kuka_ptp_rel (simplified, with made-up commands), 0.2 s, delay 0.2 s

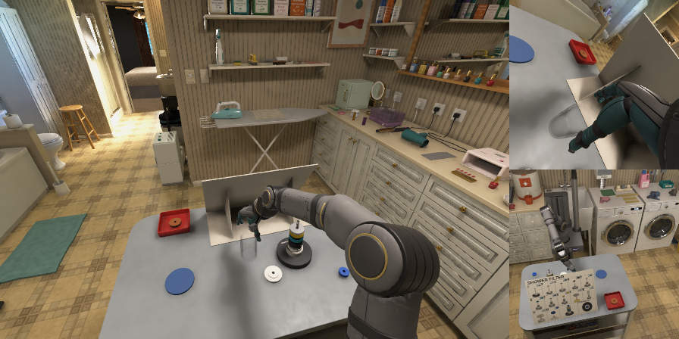R joints 43 30 50 98 -7 29 -27, 559 41 982, 0 0 -100, 87 48 0, 81, tips 13 -10 103, 18 89 104, 4 87 105. Torso joints 541. Base. Camera 28 139 1537, 84 -19 -51, -22 -98 0

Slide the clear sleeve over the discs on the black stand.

PTP_REL {A1 -0.77, A2 1.22, A3 -1.04, A4 0.89, A5 -0.72, A6 -2.00, A7 0.00}
GRIP(75.4)
SET_thumb({thumb_x 0.0, thumb_y 2.8, thumb_z 0.3})
SET_index({index_x 0.0, index_y -1.3, index_z 0.4})
SET_middle({middle_x 0.0, middle_y 1.8, middle_z 0.2})
